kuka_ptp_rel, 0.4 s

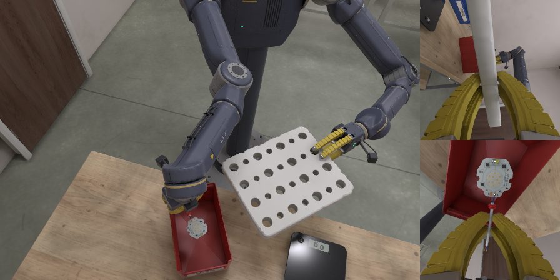R joints 85 -18 70 46 46 134 72, 749 -279 164, -17 -10 -98, 50 -87 0, 3. L joints 37 47 -43 110 -75 23 -146, 624 122 191, 49 -87 0, 0 0 100, 24. Camera 1090 -209 992, -55 1 -83, 3 100 0

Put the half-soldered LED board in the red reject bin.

R: PTP_REL {A1 1.60, A2 3.37, A3 -1.03, A4 -13.58, A5 2.72, A6 -0.17, A7 4.19}
R: GRIP(0.0)
L: GRIP(16.8)
